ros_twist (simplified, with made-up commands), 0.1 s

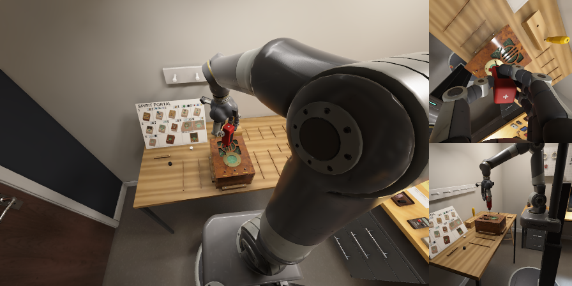R 488 58 337, 9 -13 -99, 75 -64 15, 35, tips 0 -23 173, 30 5 171, 0 35 179, -30 33 179. Base. Head -5 50. Camera 15 149 823, 63 -6 -77, -9 -100 0

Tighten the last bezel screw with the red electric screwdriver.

twist: {linear: {x: 0.000, y: 0.000, z: 0.000}, angular: {x: 0.00, y: 0.00, z: 0.00}}
gripper: {position: 0.020}
thumb: {thumb_x: 0.000, thumb_y: 0.000, thumb_z: 0.000}
index: {index_x: 0.000, index_y: 0.000, index_z: 0.000}
middle: {middle_x: 0.000, middle_y: 0.000, middle_z: 0.000}
ring: {ring_x: 0.000, ring_y: 0.000, ring_z: 0.000}
cmd_vel: {linear: {x: 0.000, y: 0.000}, angular: {z: 0.00}}
head: {pan: 0.00, tilt: 0.00}
